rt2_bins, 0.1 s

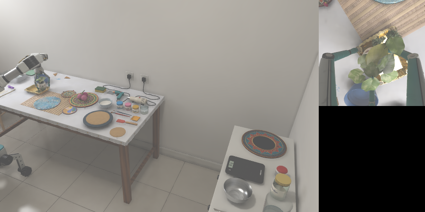R 647 -181 -2, 0 0 -100, -52 85 0, 99, tips 0 -57 200, 48 28 199, -48 28 199. Base. Camera -948 -2111 1160, 78 34 -52, 41 -91 1

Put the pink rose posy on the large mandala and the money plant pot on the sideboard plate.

0 128 128 128 128 128 128 120 128 130 128 126 127 128 130 127 128 128 128 128
